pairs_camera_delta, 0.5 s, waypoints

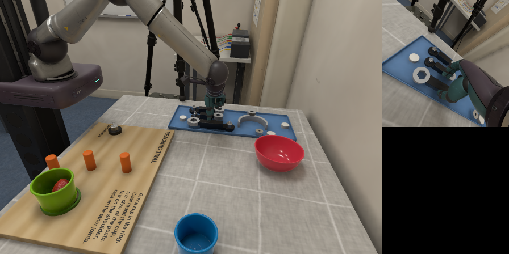R 75 -50 919, -2 85 52, 13 -51 85, 40, tips 15 19 124, 24 75 125, 6 74 125, -10 40 66, -21 39 60. Base. Camera 498, 1 -85 -52

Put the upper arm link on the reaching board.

position x=-2 y=+30 z=+18 rotation rx=+0.3 ry=+0.3 rz=+0.3 thumb thumb_x=+0 thumb_y=-1 thumb_z=+0 index index_x=+1 index_y=+0 index_z=+0 middle middle_x=+0 middle_y=-1 middle_z=+0 ring ring_x=+0 ring_y=+0 ring_z=+0 little little_x=+1 little_y=+0 little_z=-1 | base forward=+0 left=+0 turn_left=+0.0
